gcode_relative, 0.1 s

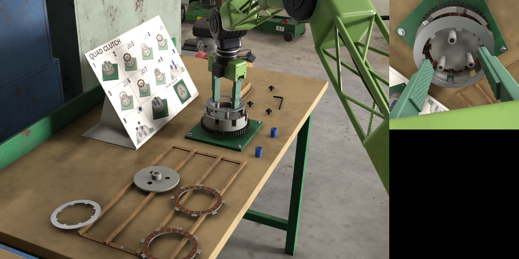R 1013 -274 99, 0 0 -100, -100 -9 0, 70. Base. Camera -67 646 765, 71 -53 -47, -60 -80 1

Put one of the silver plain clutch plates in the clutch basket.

G91 G1 X-0.4 Y0.5 Z-6.7 A0.0 B0.0 C0.0 S74.4
